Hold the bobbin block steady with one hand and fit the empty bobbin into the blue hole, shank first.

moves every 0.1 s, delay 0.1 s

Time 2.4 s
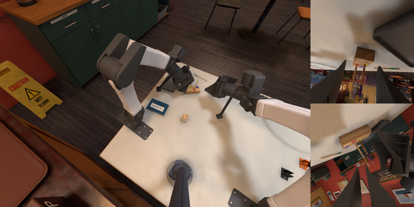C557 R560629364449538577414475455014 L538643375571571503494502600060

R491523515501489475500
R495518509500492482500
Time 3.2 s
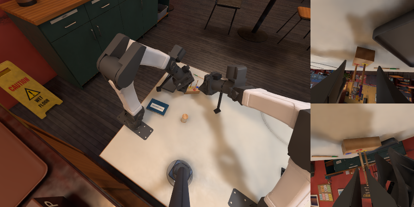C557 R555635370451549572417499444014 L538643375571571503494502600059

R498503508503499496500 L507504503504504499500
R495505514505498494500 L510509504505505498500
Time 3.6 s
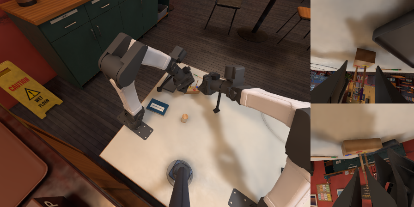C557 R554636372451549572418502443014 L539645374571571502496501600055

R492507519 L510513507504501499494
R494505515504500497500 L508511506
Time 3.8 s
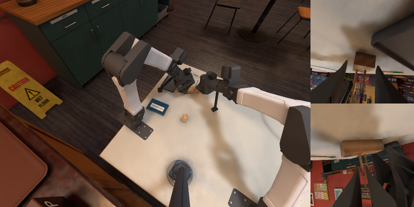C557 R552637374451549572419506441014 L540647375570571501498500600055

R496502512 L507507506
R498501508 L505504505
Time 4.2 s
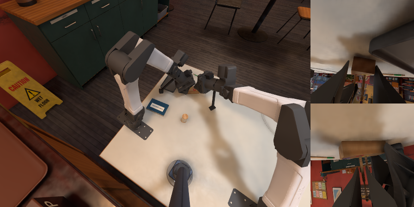C557 R551639377452548573419508441014 L542650375571571502499499600049

R500499504501500500495 L502501503501499499494
hold
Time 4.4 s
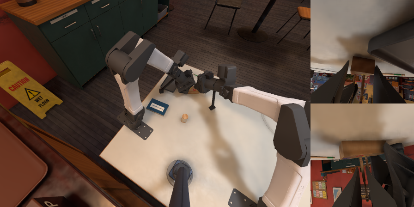C557 R551639377452548573419508441014 L542650375571570502499498600049

R500500503501500500497 L501500502500499500494
hold
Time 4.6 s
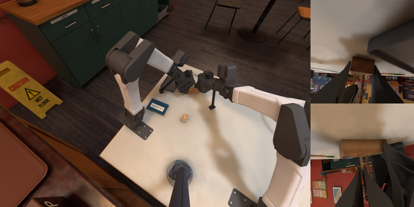C557 R551638377452548573419508441005 L542650376571570503499498600040

R500501501501500499497 L500500501500499500494
L500500501
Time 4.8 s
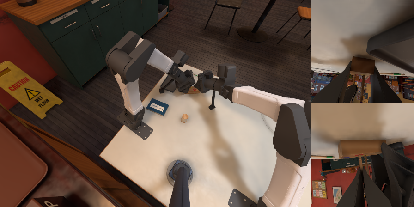C557 R551638377452548573419508441004 L543650376571570503498498600040

hold
R501501502501500499504
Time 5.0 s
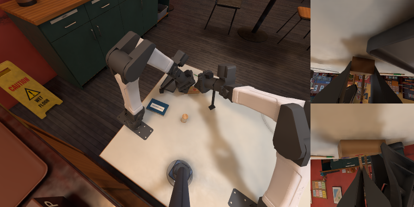C557 R551638377452548573419508441004 L543650376571570503498498600040

hold
hold
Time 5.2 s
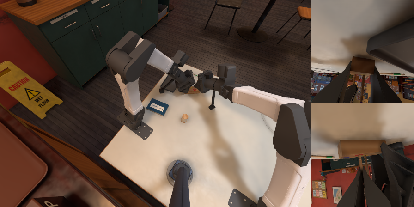C557 R551638377452548573419508441004 L542650376571570503498498600040

hold
hold
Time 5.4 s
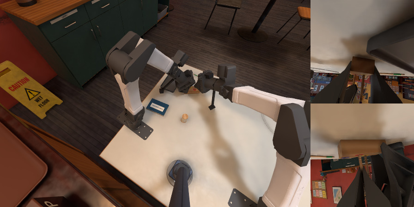C557 R551638377452548573419508441004 L542650376571570503498498600040

R501495501
R502489500500500499500
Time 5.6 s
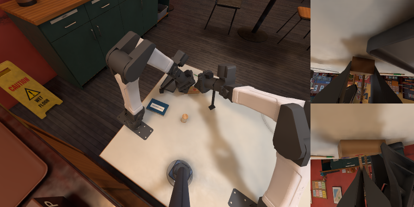C557 R551638377452548573419508441004 L542650376571570503498498600040

R501483499
R501479499
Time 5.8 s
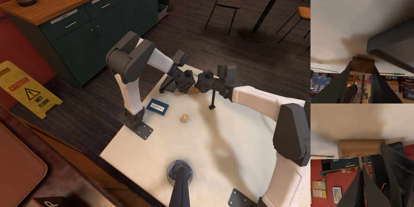C557 R551637378452548573419508441004 L542650376571570503498498600040

R501479499
R502483499
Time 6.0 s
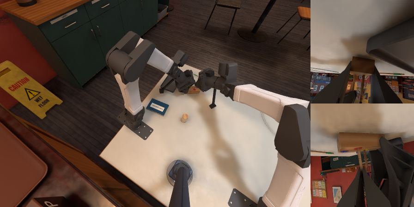C557 R551634378452548573419509441004 L542650376571570503498498600040

R504491500
R507498502498499499500
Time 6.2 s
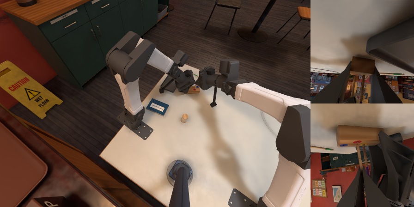C557 R551631378452547574419509442004 L542650376571570503498497600040

R510502505
R512502508499498500500
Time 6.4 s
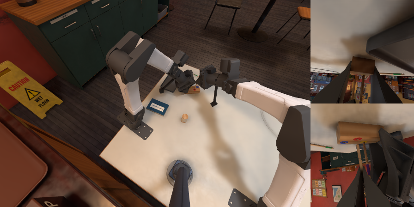C557 R552630378452547574419509442004 L542650376571570503498497600040

R511505507
R509506506
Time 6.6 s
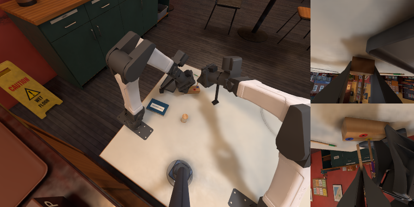C557 R554630380452547574419509442004 L542650376571570503498497600040

R505505506500498500500
R502504505501498500500
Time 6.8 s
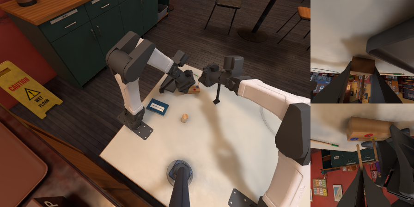C557 R556630382452547574419509442004 L542650376571570503498497600040

R500504503
hold
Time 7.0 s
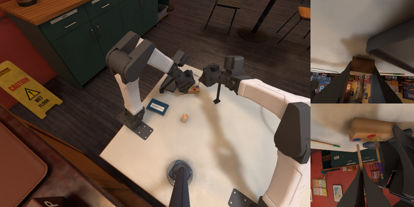C557 R556631382452547574419509442004 L542650376571570503498497600040

R499501503
R499500503502499500500
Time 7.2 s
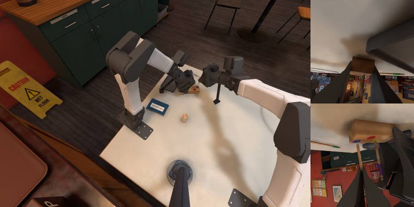C557 R556632382451547574420509441004 L542650376571570503498497600040

hold
hold
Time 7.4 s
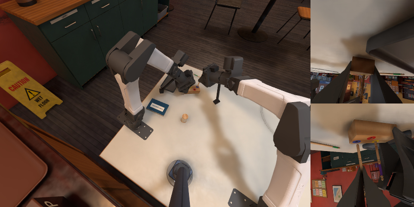C557 R556632382451547573420509441004 L542650376571570503498497600040

R499501502501499501500
R499503501500500503500
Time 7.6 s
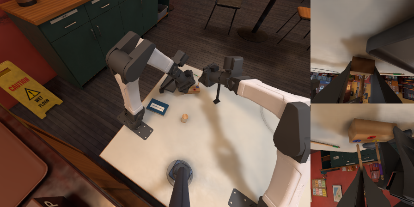C557 R556632382451547574420509441004 L542650376571570503498497600040

R499504501
R499505501500500504500
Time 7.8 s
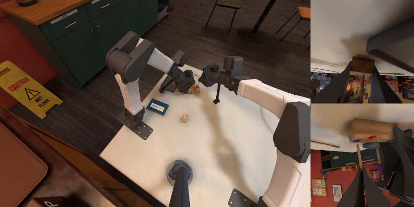C557 R556632382451547574420509441004 L542650376571570503498497600040

R499504501
R499504501
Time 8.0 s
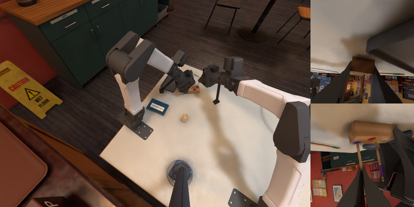C557 R557633382451546574419508441004 L542650376571570503498497600040

R499503501
R499503501
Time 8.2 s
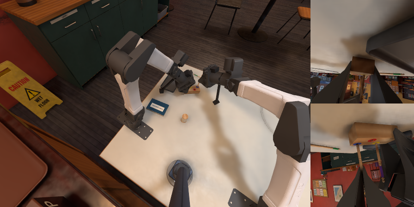C557 R557633382451546574419507442004 L542650376571570503498497600040

R499503501
R499503501
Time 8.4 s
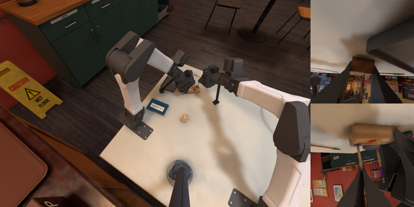C557 R557634382450546574419507442004 L542650376571570503498497600040

hold
hold
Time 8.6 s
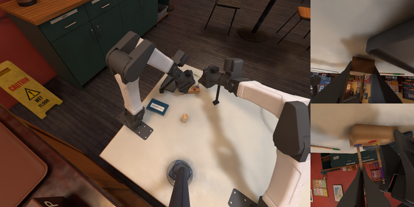C557 R557634382450546574419507442004 L542650376571570503498497600040

hold
hold
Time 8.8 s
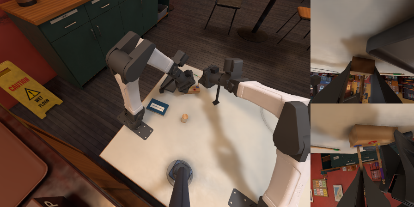C557 R557634382450546574419507442004 L542650376571570503498497600040

R499502501
R499503501500500501500
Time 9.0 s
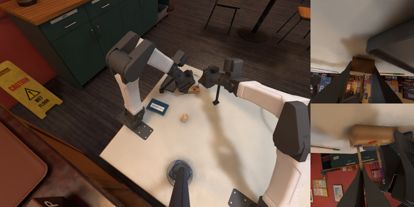C557 R557634382450546574419507442004 L542650376571570503498497600040

R499506501
R499509502
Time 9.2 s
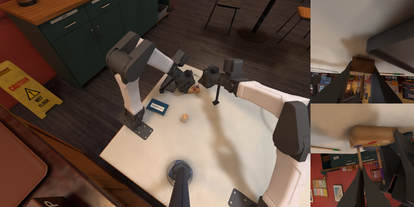C557 R557634382450546574419507441004 L542650376571570503498497600040

R499511501
R499511501
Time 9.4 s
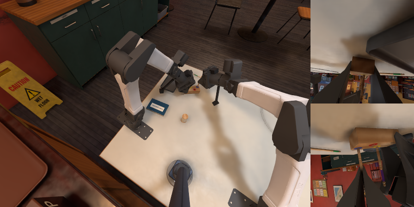C557 R557636382450546574419506441004 L542650376571570503498497600040

R499509501501501501500
R500507502
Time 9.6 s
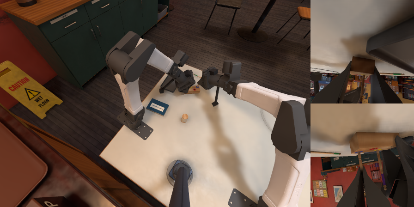C557 R557637382450546573419506441004 L542650376571570503498498600040

R500505502
hold
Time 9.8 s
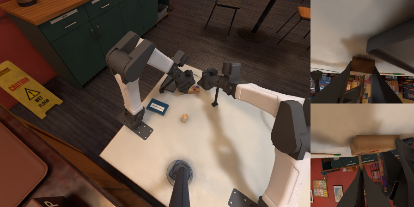C557 R556638382450546574419506442004 L542650376571570503498498600040

hold
R500502502500501500511
hold
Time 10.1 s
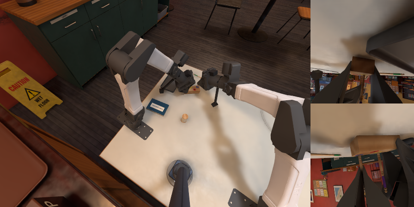C557 R556638382450546574419506442004 L542650376571570503498497600040

hold
hold
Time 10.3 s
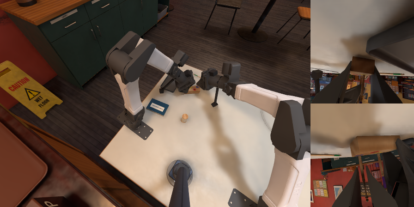C557 R556639382450546574419506442015 L542650376571570503498497600040

R502500501 L500500500500499500521
R504496496502500500500
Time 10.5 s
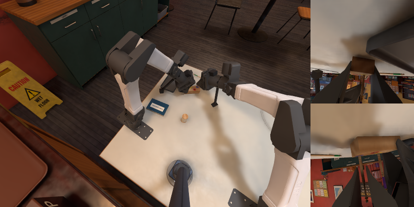C557 R556639382450546574419506442015 L542650376571570503498497600040

R509491489503499500500
R517489480
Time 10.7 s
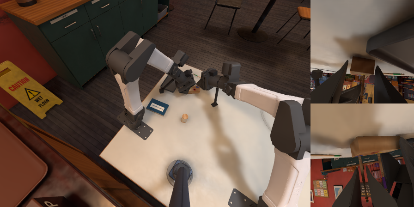C557 R557639382451546574419506442015 L542650376571570503498498600061

R526487477
R532489475505498499500
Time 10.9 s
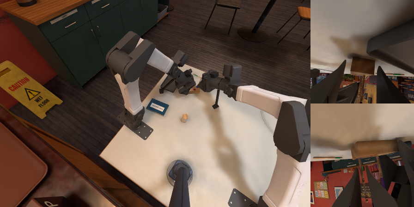C557 R559639379451547574419506442015 L542650376571570503498498600061

R533492475 L500498501
R529493478 L497491500500500500500
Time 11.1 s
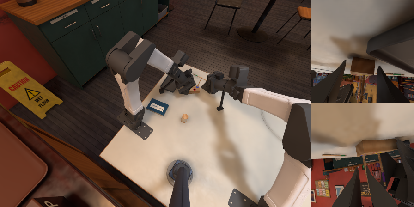C557 R564638375452546574418506443015 L542650376571570503498498600061

R523493483 L492482500500501499500
R514494490 L485471498
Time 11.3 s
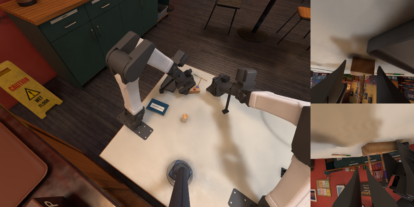C557 R569638371452546575418507443015 L542650376571570503498497600061

L477465495
L470463491
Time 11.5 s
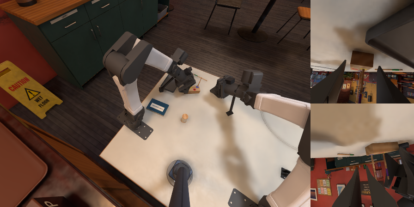C557 R573637368452546575418507443015 L541645377572569505497496600061

R498494501 L465465487
L466472485
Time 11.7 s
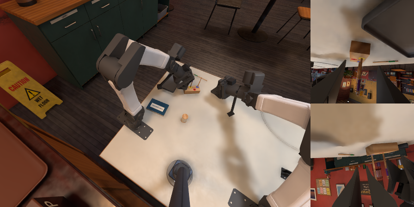C557 R573638368451546574419508442015 L538639378573568507496494600061

L470480484
L478489484
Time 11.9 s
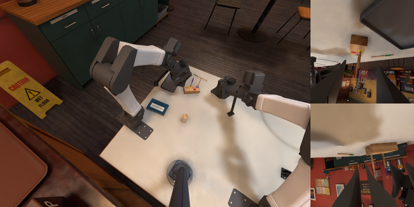C557 R573637368451545574419508442015 L534633378574567508496493600061

hold
hold
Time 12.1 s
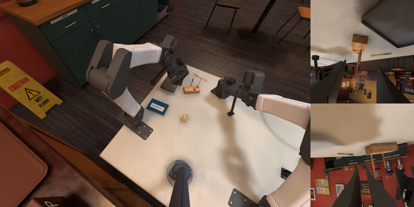C557 R573637368451545574419508442015 L530630377573568506496495600061

hold
hold
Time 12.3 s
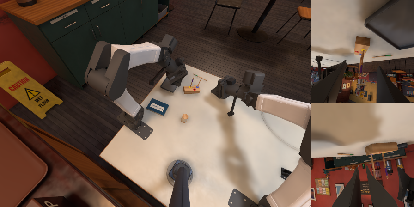C557 R573637368451545574419508442015 L528630375572569504497497600061

hold
hold
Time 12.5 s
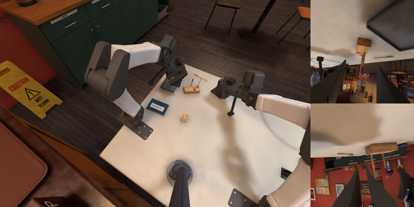C557 R573637368451545574419508442015 L528631375572570504498497600061

hold
hold
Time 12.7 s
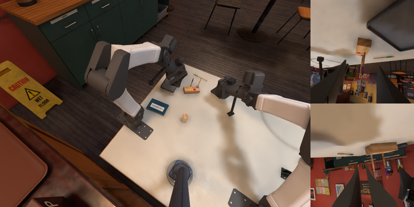C557 R573637368451545574419508442015 L528631375571570503498497600061

hold
hold
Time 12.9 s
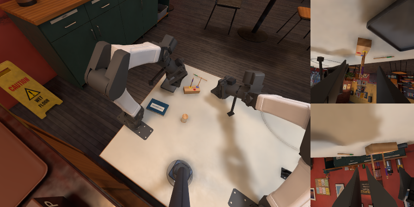C557 R573637368451545574419508442015 L528631375571570503498497600061

hold
hold
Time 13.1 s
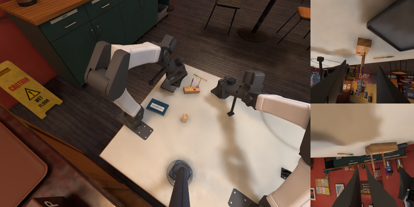C557 R573637368451545574419508442015 L528631375571570503498497600061

done
